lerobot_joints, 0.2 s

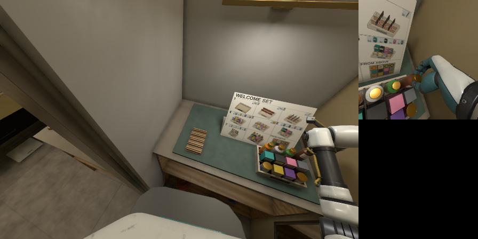R joints 18 43 87 14 -82 49, 472 -573 178, -1 1 -100, 59 -81 -1, 18, tips 15 29 124, 24 62 125, 6 62 125, -10 43 56, -22 42 51. Torso joints 437. Base. Camera 69 9 718, 65 13 -75, 20 -98 0
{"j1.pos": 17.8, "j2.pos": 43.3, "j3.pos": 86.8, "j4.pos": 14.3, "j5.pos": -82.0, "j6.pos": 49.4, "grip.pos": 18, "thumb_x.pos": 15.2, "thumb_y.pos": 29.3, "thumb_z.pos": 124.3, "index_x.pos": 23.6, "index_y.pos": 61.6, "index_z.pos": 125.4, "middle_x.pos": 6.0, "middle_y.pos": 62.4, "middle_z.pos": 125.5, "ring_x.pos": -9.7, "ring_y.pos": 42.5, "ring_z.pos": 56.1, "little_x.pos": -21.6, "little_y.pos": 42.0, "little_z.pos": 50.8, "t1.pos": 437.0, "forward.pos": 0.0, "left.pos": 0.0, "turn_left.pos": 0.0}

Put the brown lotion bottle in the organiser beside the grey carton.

{"j1.pos": 17.7, "j2.pos": 43.3, "j3.pos": 86.9, "j4.pos": 14.4, "j5.pos": -82.0, "j6.pos": 49.4, "grip.pos": 3, "thumb_x.pos": 15.4, "thumb_y.pos": 39.7, "thumb_z.pos": 122.2, "index_x.pos": 22.9, "index_y.pos": 57.5, "index_z.pos": 124.3, "middle_x.pos": 6.4, "middle_y.pos": 56.5, "middle_z.pos": 123.5, "ring_x.pos": -9.8, "ring_y.pos": 42.6, "ring_z.pos": 56.0, "little_x.pos": -21.1, "little_y.pos": 42.0, "little_z.pos": 50.5, "t1.pos": 437.1, "forward.pos": 0.0, "left.pos": 0.0, "turn_left.pos": 0.0}
